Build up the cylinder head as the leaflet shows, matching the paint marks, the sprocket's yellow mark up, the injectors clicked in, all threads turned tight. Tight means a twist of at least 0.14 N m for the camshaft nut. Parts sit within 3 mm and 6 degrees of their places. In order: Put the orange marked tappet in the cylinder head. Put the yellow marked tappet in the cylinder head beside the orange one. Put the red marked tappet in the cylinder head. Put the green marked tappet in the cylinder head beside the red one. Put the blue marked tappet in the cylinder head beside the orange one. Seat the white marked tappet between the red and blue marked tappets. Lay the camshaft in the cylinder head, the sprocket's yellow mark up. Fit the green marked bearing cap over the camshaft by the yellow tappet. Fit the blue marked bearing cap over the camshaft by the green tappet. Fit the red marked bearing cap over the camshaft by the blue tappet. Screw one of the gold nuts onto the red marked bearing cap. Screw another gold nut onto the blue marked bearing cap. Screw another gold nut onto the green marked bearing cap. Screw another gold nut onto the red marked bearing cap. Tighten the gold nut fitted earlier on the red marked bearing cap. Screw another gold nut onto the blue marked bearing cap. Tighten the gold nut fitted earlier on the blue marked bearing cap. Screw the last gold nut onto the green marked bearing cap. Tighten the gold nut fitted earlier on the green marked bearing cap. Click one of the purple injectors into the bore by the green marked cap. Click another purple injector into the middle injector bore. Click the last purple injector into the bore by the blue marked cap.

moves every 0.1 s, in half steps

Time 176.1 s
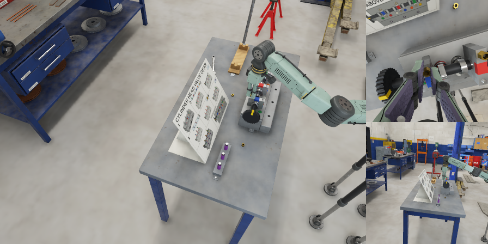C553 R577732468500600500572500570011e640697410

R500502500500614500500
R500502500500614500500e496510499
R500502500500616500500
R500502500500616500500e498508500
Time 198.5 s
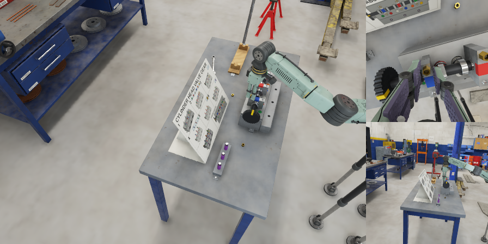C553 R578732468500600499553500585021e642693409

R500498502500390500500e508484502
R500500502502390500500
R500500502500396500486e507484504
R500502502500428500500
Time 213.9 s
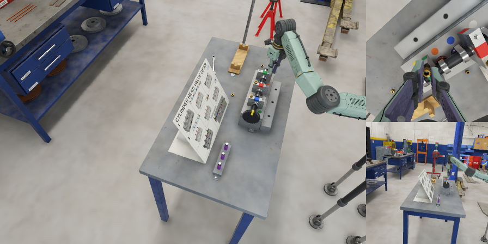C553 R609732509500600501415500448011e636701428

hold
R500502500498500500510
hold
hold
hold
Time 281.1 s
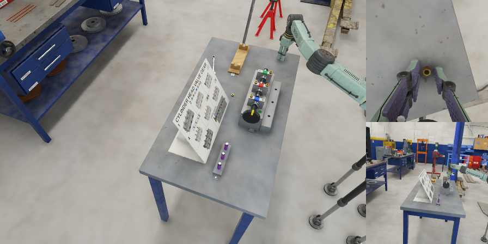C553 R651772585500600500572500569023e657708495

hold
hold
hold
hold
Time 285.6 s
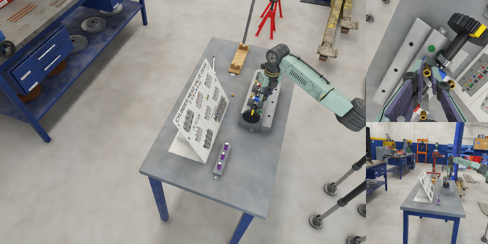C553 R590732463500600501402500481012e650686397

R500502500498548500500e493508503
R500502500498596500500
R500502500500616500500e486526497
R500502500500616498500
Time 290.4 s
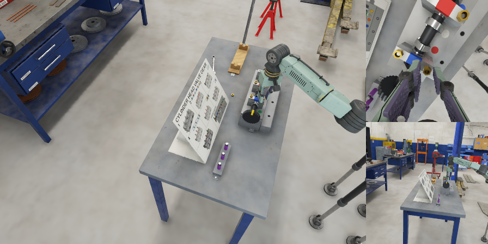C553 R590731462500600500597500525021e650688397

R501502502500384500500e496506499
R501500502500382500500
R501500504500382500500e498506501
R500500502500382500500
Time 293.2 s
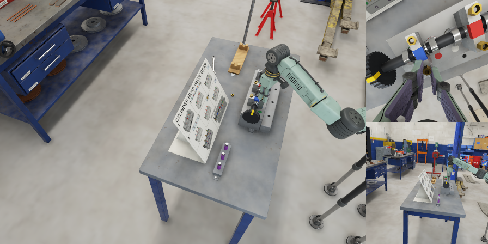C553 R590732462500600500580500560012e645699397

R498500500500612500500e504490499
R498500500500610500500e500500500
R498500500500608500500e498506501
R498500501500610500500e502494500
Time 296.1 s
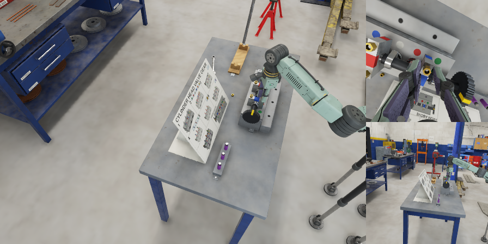C553 R589732463500600500503500400021e646695397

R500500498500386500500
R502500499500384500500e515472499
R502498499500382500500
R503498497500382500500
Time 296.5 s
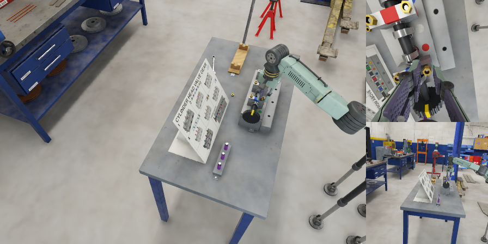C553 R590732462500600500584500445021e648690397

R502500499500384500500
R502502500500384500500
R503500503500386500500e500500498
R503500503500384500500
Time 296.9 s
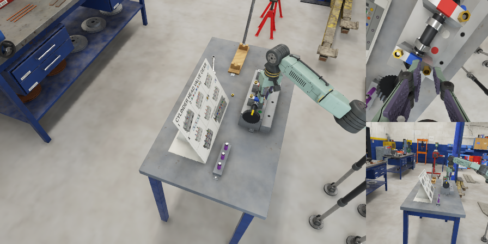C553 R590732462500600500599500517021e649688397

R501500502500384500500e500500500
R501500502500382500500e498506500
R501500502500384500500
R500500502500386500500e498506500
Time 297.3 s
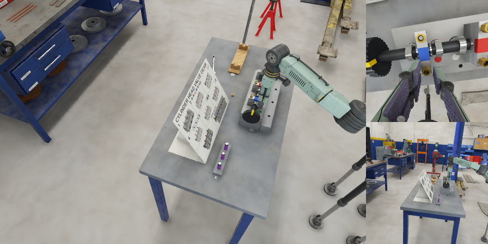C553 R590732463500600500542500591021e649688397

R500498502500382500500
R500500502500384500500e498506500
R500500502500384502500
R500502502500384500500
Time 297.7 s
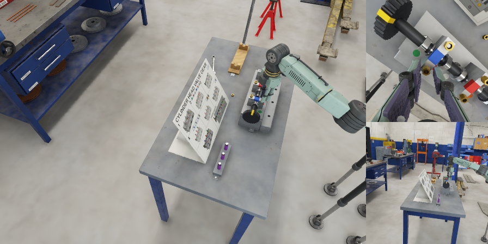C553 R590732463500600500459500591021e649689397

R498500501500382500500e498502501
R498500501500382500500
R498500501500388500486e496510499
R498498500500422502500
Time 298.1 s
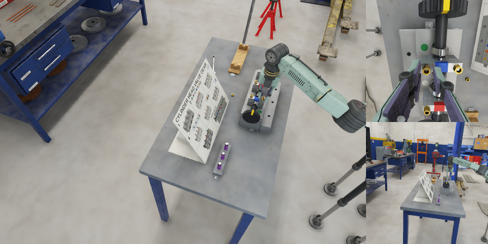C553 R590732464500600500408500539021e648689398

R498500500500460500500
R500500500500484500500
R498500501502504500500
R500500502500548500500
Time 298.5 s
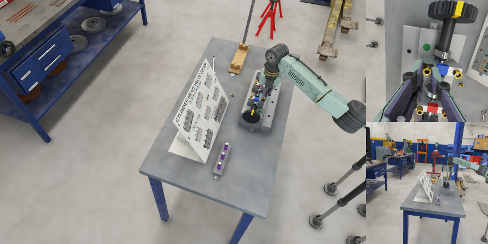C553 R590732463501600500403501523012e648689398

R500500500500592500500
R500500500500616500500e491526496
R500500500502620500500
R500500500502624500500e490524498
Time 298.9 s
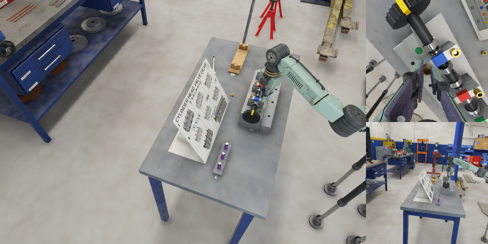C553 R590732463500600500454500589012e646695397

R500500500500620500500
R500500500500622500500e492522500
R500500500500622500500e500504498
R498500500500620500500e505494497
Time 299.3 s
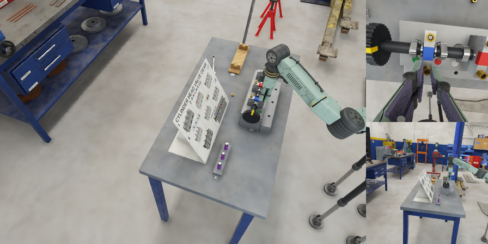C553 R590732463500600500540500592012e645698397

R498500500500620500500
R498500500500618500500e500502498
R498500500500618500500e505492497
R498500500500618500500e500500500
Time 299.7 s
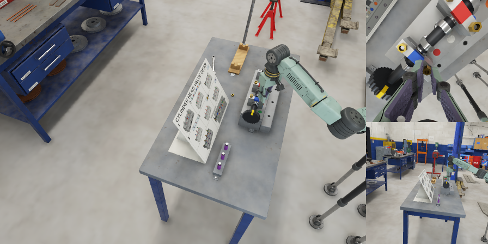C553 R590732462500600500596500529012e645698396

R498500500500618500500e496512501
R498500501500620500500e502496500
R498500501500618500500e502494500
R498500501500618500500
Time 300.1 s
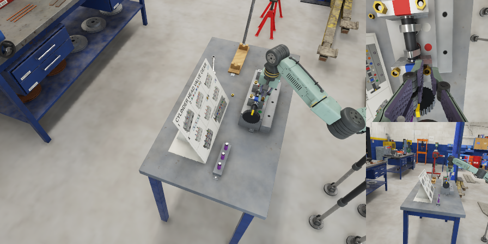C553 R590732462500600500583500445012e645698397

R498500501500618500500e500498502
R498500501500620500500e504490499
R498500501500616500500
R500500502500616500500e498504501
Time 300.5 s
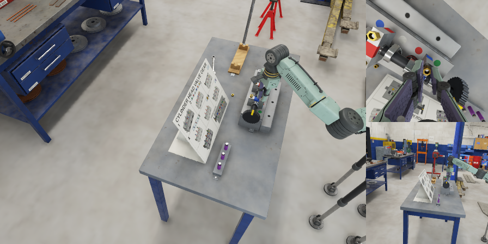C553 R589732463500600500522500403012e645699397

R500500502500620500500e501490502
R500500502500620500500e500496502
R500500502500608500500
R500500502500570500500
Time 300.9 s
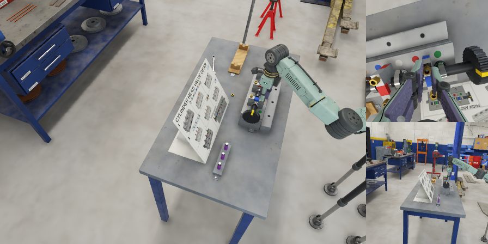C553 R589732463500600500441500419012e644699397

R500500500500528500500
R498500500
hold
R498500500500498500510
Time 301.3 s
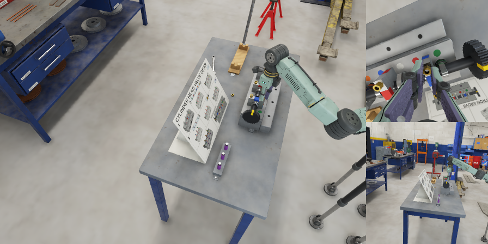C553 R589732463500600500432500427012e644700397

R498500500500498500509
hold
hold
R500500500500492500500
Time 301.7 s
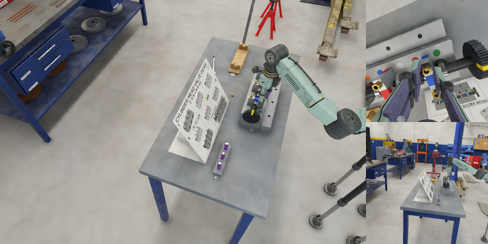C553 R589732463500600500433500426021e644700398

R500500500500454500500e507486497
R500500498500410500500
R501498496500388500500e512478495
R500500498500386500500
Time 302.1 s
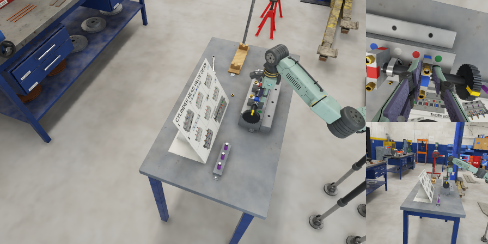C553 R589732463500600500491500400021e645697397

R500500498500382500500e511476498
R500500498500382500500
R503498497500384500500e513472499
R502500499500382500500
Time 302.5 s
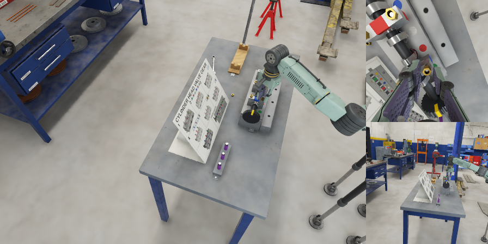C553 R590732462500600500569500428021e647692397

R502500499500384500500e515472499
R502500500500384500500e508484500
R504500501500384500500
R502500500500382500500e500500498
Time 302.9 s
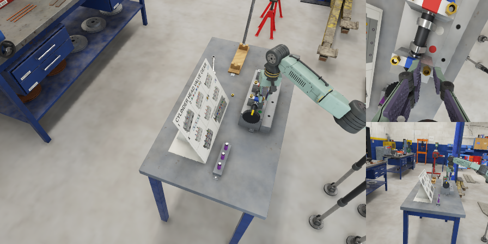C553 R590732462500600500600500506021e649688397

R502500500500384500500e499508498
R501500502500384500500
R501500502500384500500e500500500
R501498502500382500500
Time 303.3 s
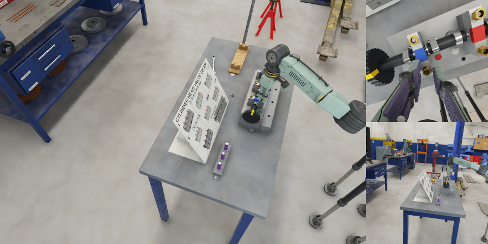C553 R590732463500600500560500580021e649689397

R501500502500384500500e500500500
R500500502500384500500e498504501
R499502504500384500500
R499500504500384500500e498504501
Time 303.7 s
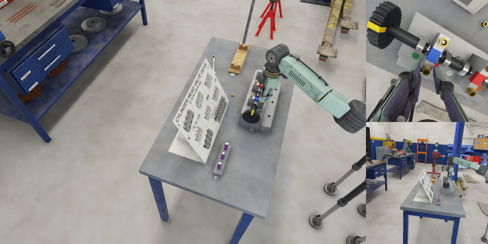C553 R590732463500600500490500599021e649688397

R500498502500384502500
R498500501500386500500e500502500
R498500501500384500500
R498502501500392500486
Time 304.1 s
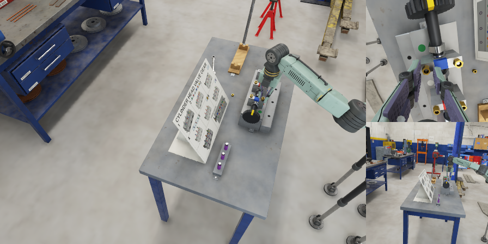C553 R590732464500600500413500549021e649688398

R498500500500422500500
R498500500500458500500e496508499
R498500500500484502500
R498500500500504502500e495514497
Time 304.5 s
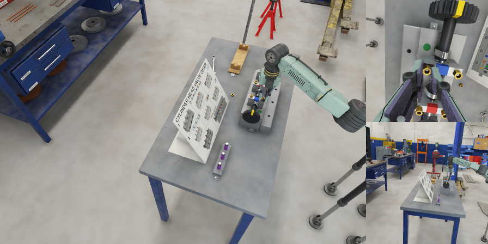C553 R590732464500600500403500523012e649688398

R500500500502548500500e489526495
R500500500500594500500
R500500500500616500500e493520496
R500500498500620500500e497512497
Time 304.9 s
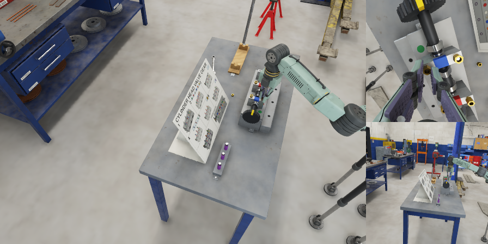C553 R591732463500600500436500577012e647693397

R500500498500622500500
R499500498500622500500e492522498
R498500500500620500500
R498500500500620500500e492520500
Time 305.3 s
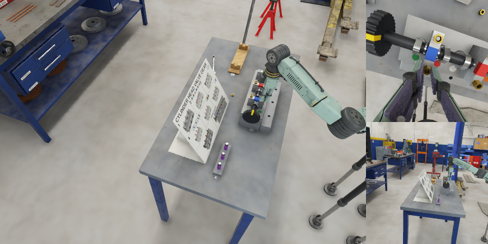C553 R591732463500600500519500598012e645698396

R498500500500620500500e496508501
R498500500500620500500e498506500
R498500500500618500500e504492499
R498500501500620500500e502494500
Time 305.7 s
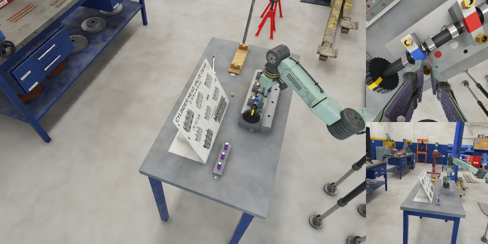C553 R590732462500600500588500548012e645698396

R498500501500620500500e498506501
R498500501500618500500e502496500
R498500501500618500500e502492500
R498500501500618500500
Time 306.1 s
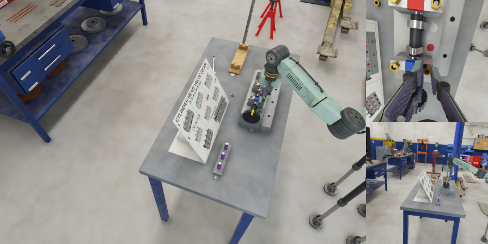C553 R590732462500600500593500463012e645698396

R497500503500616500500e498506501
R499500504500616500500e504490501
R499500504500618500500
R500500502500622500500e493514503
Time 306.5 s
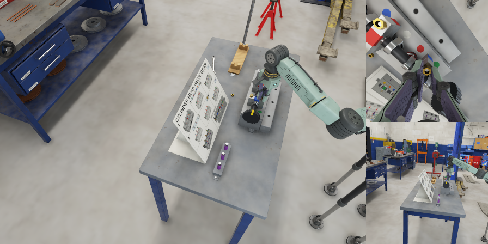C553 R589732463500600500532500405012e645699397

R500500502500618500500e501492502
R501500502500620500500e501490502
R501500502500616500500
R501500502498610500500e493514504
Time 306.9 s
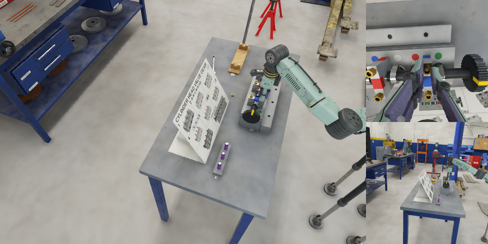C553 R589732463500600500457500410012e644700397

R500500500498568500500
R500500500500526500500
hold
hold
R500500500500500500510
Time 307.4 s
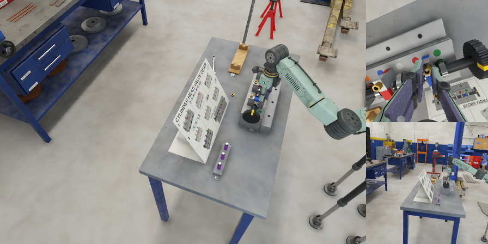C553 R589732463500600500432500427012e644701397

R500500500500500500509
hold
hold
R500500500500492500500
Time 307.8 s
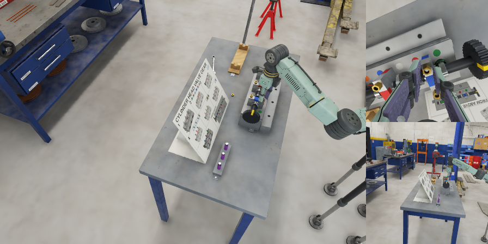C553 R589732463500600500432500427021e644700397

R499500498500454500500
R499498498500414500500e507484497
R500498498500392500500
R501500496500390500500e509478498
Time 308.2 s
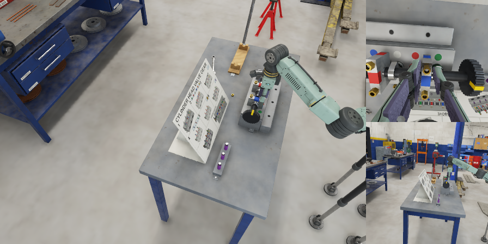C553 R589732463500600500479500402021e645698397

R500502498502390500500
R500500498502388500500e511478496
R502500499500390500500
R502498499500390500500e513474499
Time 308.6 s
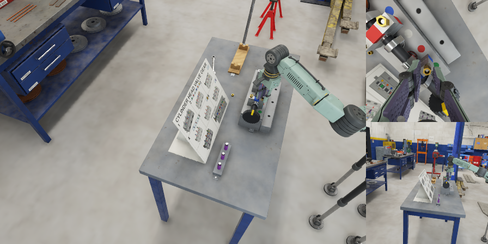C553 R589732462500600500556500417021e647694397

R502500499500388500500
R502500499500388500500e515472499
R502500500500390500500
R502498500500388500500e502496499
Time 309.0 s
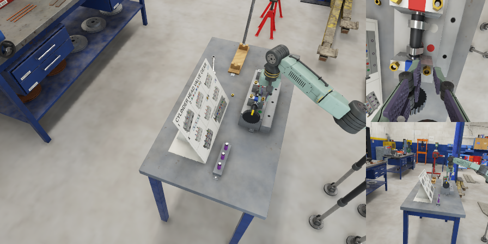C553 R590732462500600500599500486021e649688397

R502500500500390500500
R501502502500388500500e499506498
R501500502500388500500
R501500502500390500500e500502500
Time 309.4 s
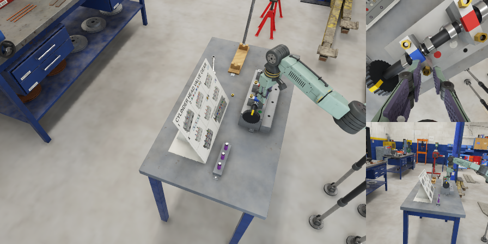C553 R590732463500600500578500563021e649689397

R501498502500390500500e500504500
R501500502500388500500
R500500502500390500500e500500500
R500500502500396502486
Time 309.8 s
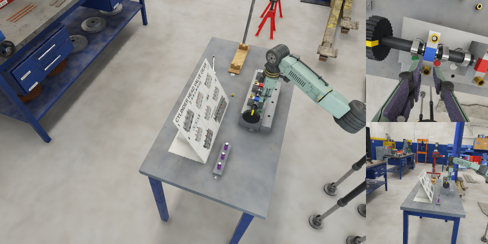C553 R591732463500600500517500599021e649689397

R500500502500428500500
R500500500500460500500
R500500500
R500500500500504500500
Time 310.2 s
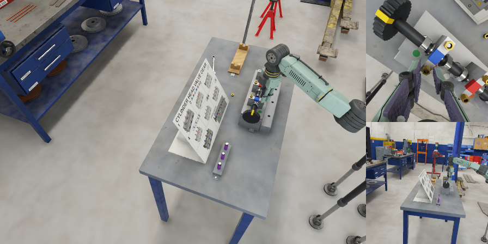C553 R590732463500600500471500596021e649688397

R500500500500544500500
R500502498500584500500
R500502500500604500500e491524496
R500502500500608500500
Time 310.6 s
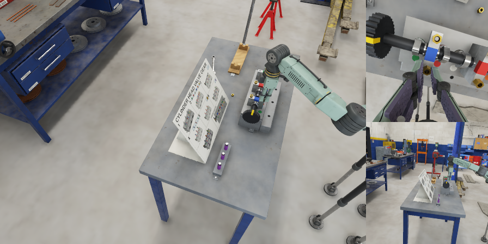C553 R591732463500600500521500598012e648692396

R500502500500610500500e490522498
R498502500500610498500
R498502500500610498500e492522500
R498502500500608500500
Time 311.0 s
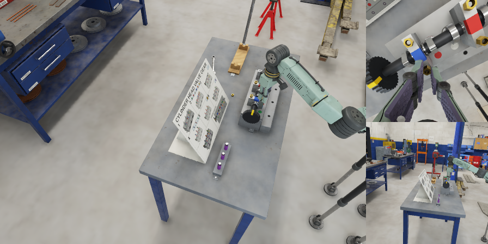C553 R590732462500600500580500560012e646697396

R498502500500608500500e491520502
R498502500500608500500e500502498
R498502500500610500500e505492497
R498502501500608500500
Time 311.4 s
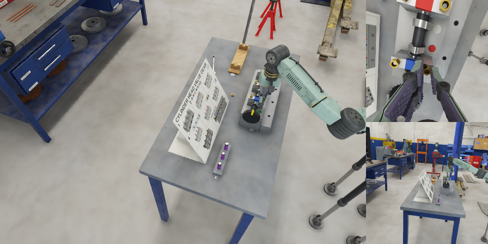C553 R590732462500600500599500485012e645698396

R498502501500610500500e493514503
R498502501500608500500e502492500
R498502501500608500500e504490501
R498502501500610500500
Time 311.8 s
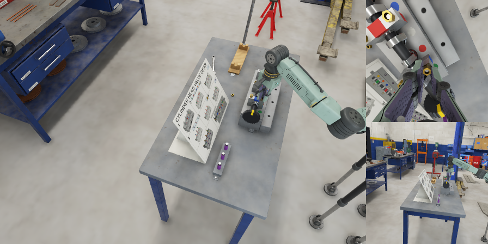C553 R589732463500600500548500413012e645698397

R500502502498608500500e495510503
R500502502500608500500e501490502
R500502502500608500500e502494500
R500502502500602500500
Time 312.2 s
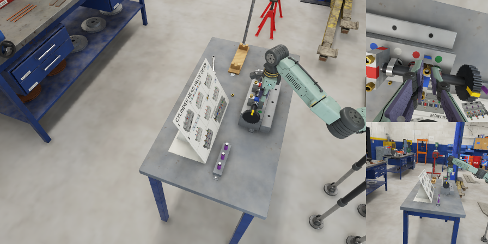C553 R589732463500600500481500402012e645698397

R500502502500564500500
R500502500500526500500
hold
hold
